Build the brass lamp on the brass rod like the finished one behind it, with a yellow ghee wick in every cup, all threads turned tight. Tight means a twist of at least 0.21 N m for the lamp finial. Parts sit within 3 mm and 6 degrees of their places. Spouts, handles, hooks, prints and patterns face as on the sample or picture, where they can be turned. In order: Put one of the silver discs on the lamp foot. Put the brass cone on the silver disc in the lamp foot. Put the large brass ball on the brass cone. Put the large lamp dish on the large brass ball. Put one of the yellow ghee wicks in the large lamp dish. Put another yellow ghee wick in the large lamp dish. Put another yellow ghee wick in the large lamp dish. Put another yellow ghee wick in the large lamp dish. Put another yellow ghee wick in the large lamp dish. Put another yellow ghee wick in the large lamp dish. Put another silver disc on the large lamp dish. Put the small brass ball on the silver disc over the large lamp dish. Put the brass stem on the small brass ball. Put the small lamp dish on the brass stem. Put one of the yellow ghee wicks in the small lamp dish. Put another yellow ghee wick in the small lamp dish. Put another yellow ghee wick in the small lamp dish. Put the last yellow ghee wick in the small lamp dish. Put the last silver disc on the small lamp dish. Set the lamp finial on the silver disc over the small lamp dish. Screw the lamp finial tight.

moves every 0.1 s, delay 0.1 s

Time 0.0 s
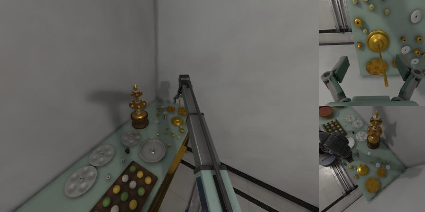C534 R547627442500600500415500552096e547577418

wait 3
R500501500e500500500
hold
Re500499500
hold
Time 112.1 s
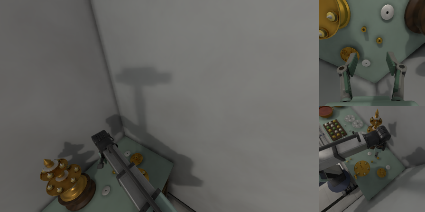C534 R419674345501600500400501495063e437619329

R496501519499523500500
R497503519498523500500
R497504520497523501500
R498505519497523501500
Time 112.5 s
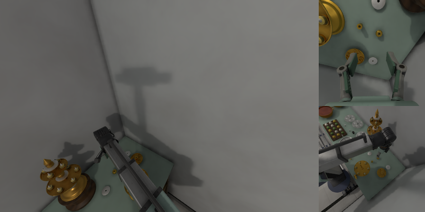C534 R417675352500600498403501523063e435620336

R499507519496523502500
R499509519495523502500
R500510519494523503500
R500511519494522504500
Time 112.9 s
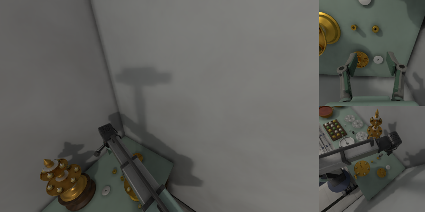C534 R417677358497600493411501546063e436621343

R502512519493522505500
R502513519493521506500
R503515519493521507500
R503516519492521509500
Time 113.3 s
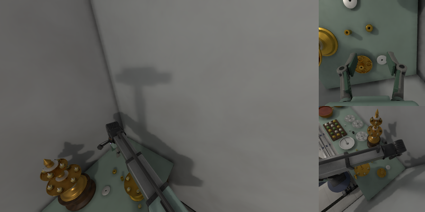C534 R417682366487598486429501570063e441627355

R504518518492520510500
R505519518492519511500
R506520518493519512500
R506521518493519513500
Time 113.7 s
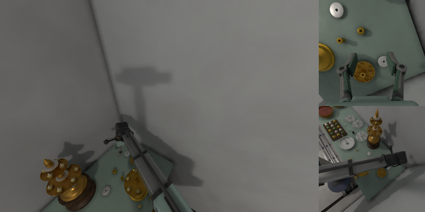C534 R419688371473594481446501584063e448632361

R507521518494518514500
R506518514495515511500
R504510508497509507500
hold
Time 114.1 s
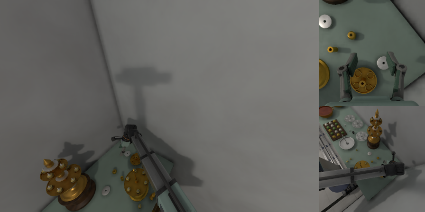C534 R421695377455587482465501594063e460643366

hold
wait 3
R499500500
hold
hold
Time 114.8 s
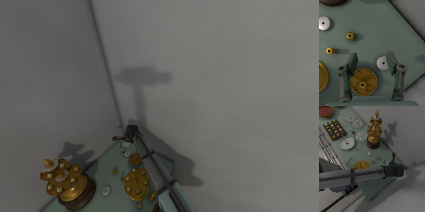C534 R421695378454587482465501594063e460644366

hold
R502507506499506505500
R505515512497512510500
R507521517496516514500
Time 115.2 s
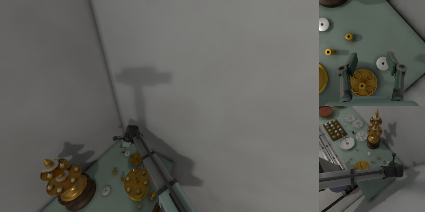C534 R421697379449584484471500596063e463647367

R508522518497518515500
R507522518498518516500
R508522518499518516500
R507520517500516514500
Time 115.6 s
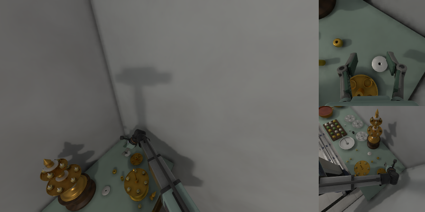C534 R423704385433574493489501599063e472656367

R506516515500514512500
R504510510500509508500
R502505505
hold
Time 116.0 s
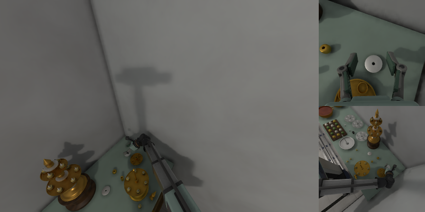C534 R425709390423564503505501600063e480667366

hold
hold
R500509500
R499518500
R499527501
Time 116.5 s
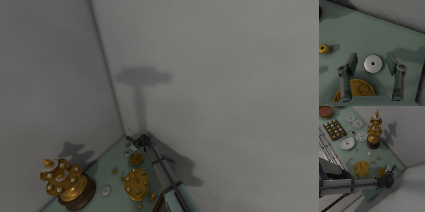C534 R425711390423564503505501600063e480670366

R500530501
R500528501
R500521501
R500513500
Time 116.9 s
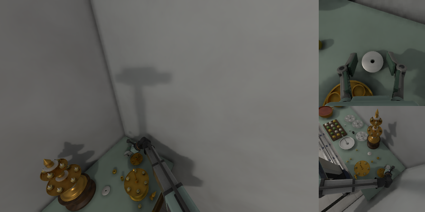C534 R425720390423564503505501600063e479676367

hold
hold
hold
R500500500500500500478
hold
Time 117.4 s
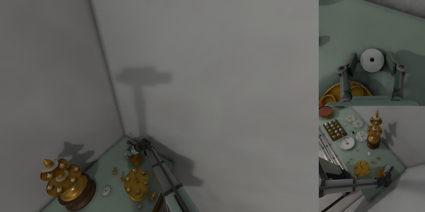C534 R425723390423564503505501600063e479679367

hold
hold
hold
hold
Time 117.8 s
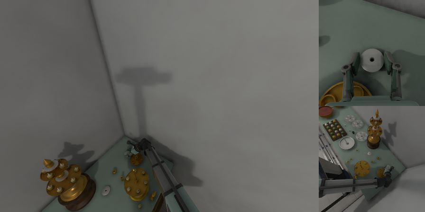C534 R425723390423564503505501600052e479679367

R500499500
R500491500
R500481500
R501466497
R501454492500499500500
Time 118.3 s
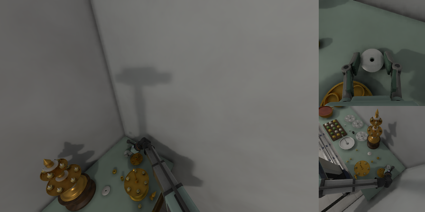C534 R425719390423564503505501600051e479677367

R501447483500498500500
R502445474500496500500
R502445468500495500500
R502444465500494501500
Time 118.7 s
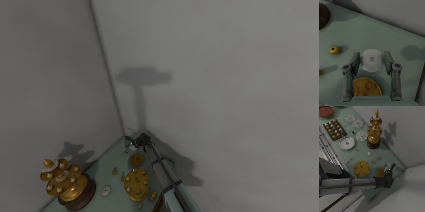C534 R426699382424564501501500600051e481658360

R502445464500494501500
R503445463500494500500
R503445463500495500500
R503445463500495500500
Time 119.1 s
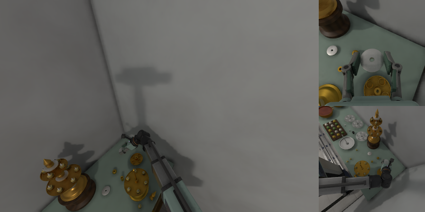C534 R427679369424565495494500600051e482641350

R506447462500494501500
R511450460500494501500
R517454458500493501500
R523459456499493500500
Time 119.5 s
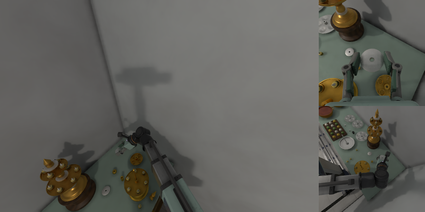C534 R431661355424564490487500599051e486625339

R530466455499493500500
R537473455499493500500
R543480455500493501500
R546487456500494501500
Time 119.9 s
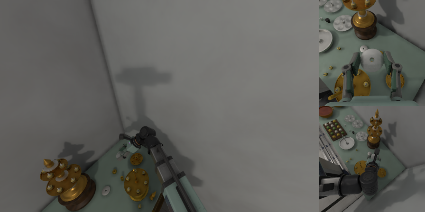C534 R443650340425564484479500598051e497617327

R547494460500495500500
R544499464500495500500
R535501473500496500500
R525501481500497500500
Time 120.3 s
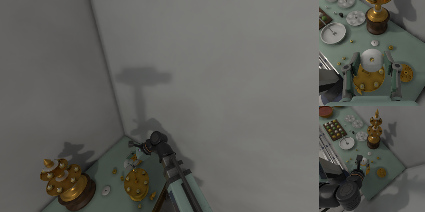C534 R457649328426564480474500597051e508616318

R514501490
hold
hold
hold
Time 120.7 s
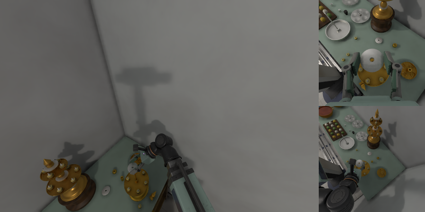C534 R462649324426564478472500596051e513617313

R500503501
R500507501
R500509501
R501509501
R501509500
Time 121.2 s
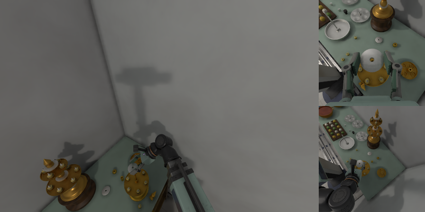C534 R462651324426564478472500596051e513618314

R500511500
R500519500
R500528500
R500539500
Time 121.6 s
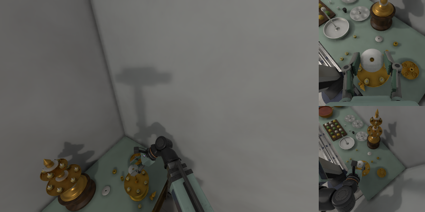C534 R462657325426564478472500596051e513624314

R500546500
R501550500
R501549500
R501541500
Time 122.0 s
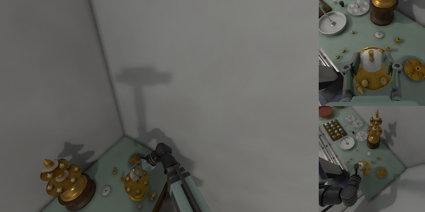C534 R462671325426564478472500596051e513634314

R500531500
R500521500
R500514500
R501508500
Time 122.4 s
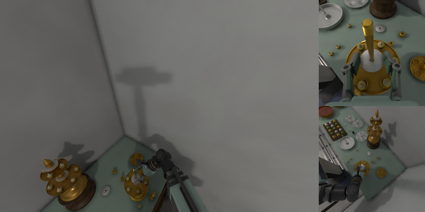C534 R462684325426564478472500596051e513645314

hold
hold
R500501500500500500514
hold
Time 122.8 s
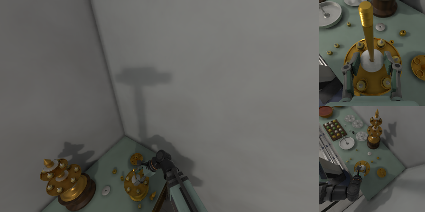C534 R462686325426564478472500596051e513645314

hold
hold
R501499500
R506494501
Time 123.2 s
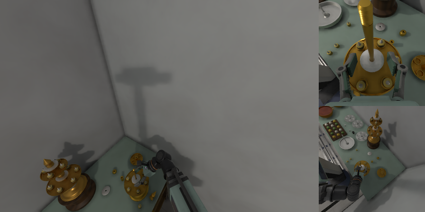C534 R462686325426564478472500596065e513646314

R513488504
R520480510
R522476518500499500500
R509481532
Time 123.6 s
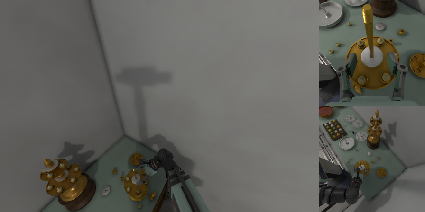C534 R467681327426564479472500596065e518641317

R491489542500498500500
R468496541
R453498530500498500500
R446499511500498500500
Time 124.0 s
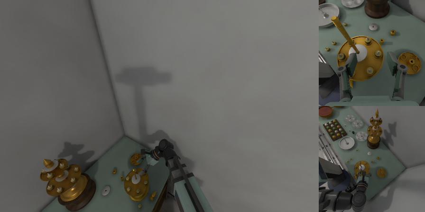C534 R465677339427564477470500595065e514639328

R447500497500498500500
R458500489
R471500489
R485500493
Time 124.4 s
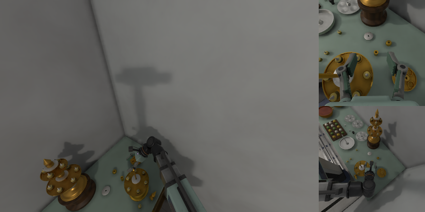C534 R445677339428564475468501595065e497639331

hold
hold
R500500499
hold
B501500500
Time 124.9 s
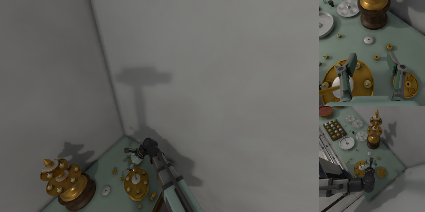C534 R443677338427564475468500595065e495639330

B510500500
B524500500
B537500500
B541500500
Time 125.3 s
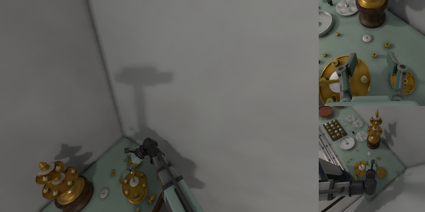C534 R444678339427564477470500595065e496640328

B533500500
B517500500
hold
hold
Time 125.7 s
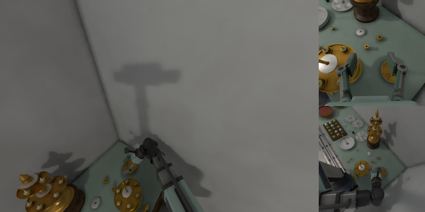C534 R445676337427564476469500595065e497637328

hold
hold
hold
R493505500500499500476
R485512500500498500500
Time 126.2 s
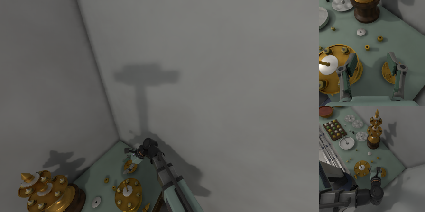C534 R445679337427564476469500595065e497641329

R472522500500497500500
R462529499500496500500
R454535499500495500500
R451538499500494500500
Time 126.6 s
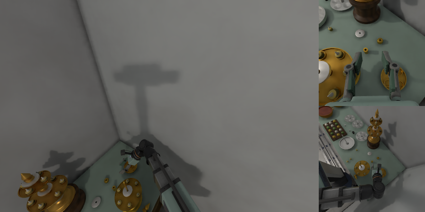C534 R434687337428564473465500594041e486649332

R450540499500494500500
R450539499501494500500
R451538499501494500500
R456535499500494500500
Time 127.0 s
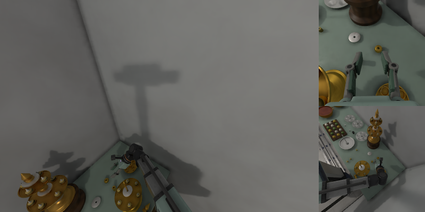C534 R417701337430564468458500591041e468661335

R465527499500496500500
R476519499500497500500
R487510499
hold
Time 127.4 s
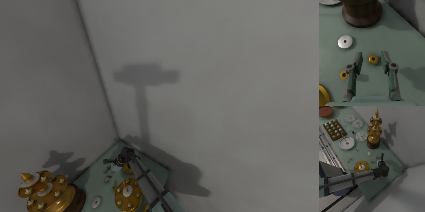C534 R406709336432564465454500589041e459667338

hold
hold
R500506500
R499512500
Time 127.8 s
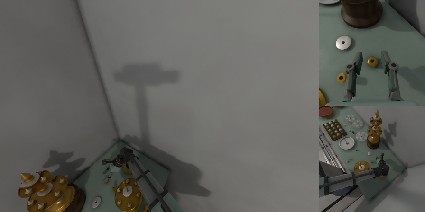C534 R404711336432564464453500588041e458668338

R499520500
R499523500
R500524500
R500522500
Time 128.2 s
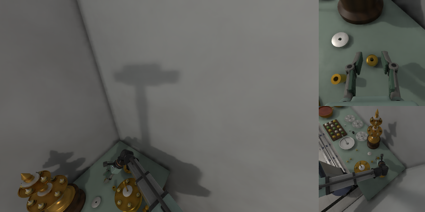C534 R404718336432564464453500588041e458675338

R500519500
R500514500
R500508500
hold
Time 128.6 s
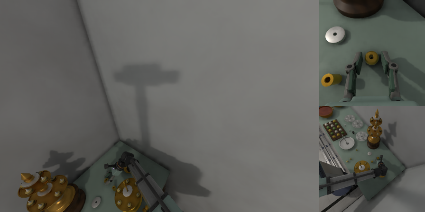C534 R404724336432564464453500588041e457680338

hold
hold
R500500500500500500478
hold
hold
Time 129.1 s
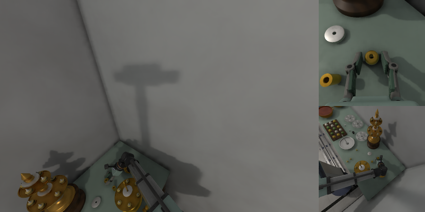C534 R404724336432564464453500588041e457680338

hold
R500499500
R500491500
R501481500
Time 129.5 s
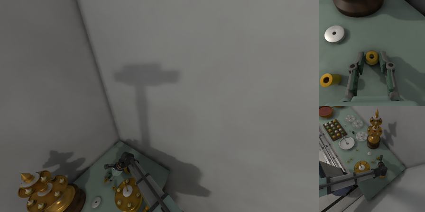C534 R404724336432564464453500588032e457680338

R503466498
R507454496
R517447491
R526446486500499500500
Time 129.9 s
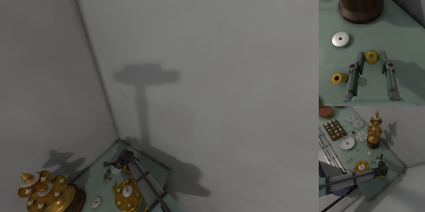C534 R405712335432564464453500588032e460667336

R532446483
R534447482
R535447482500499500500
R535447481
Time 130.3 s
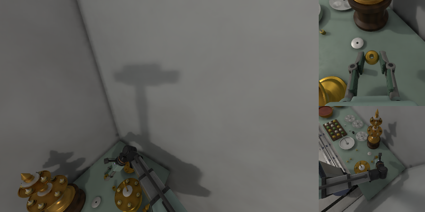C534 R415695331433565464453500588032e468654331

R535447481499498501500
R535448482
R536449482
R537450480500499500500
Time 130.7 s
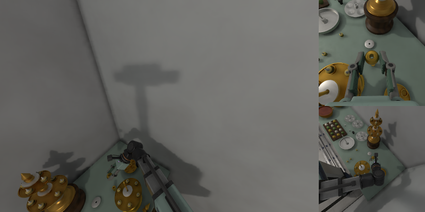C534 R428676324433564463451500587032e480638325

R539452479500498500500
R541455478
R543461478
R542469477499498500500
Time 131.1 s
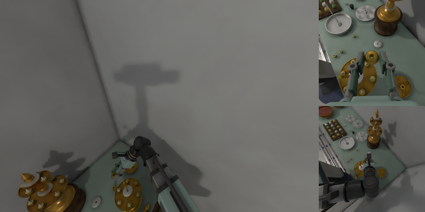C534 R441659317434565462450500587032e492624317

R535481481
R526491486
R515497492
hold
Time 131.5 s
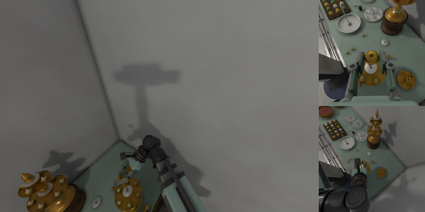C534 R455650310434564461449500586032e504618310

hold
hold
R499504500
R499507500
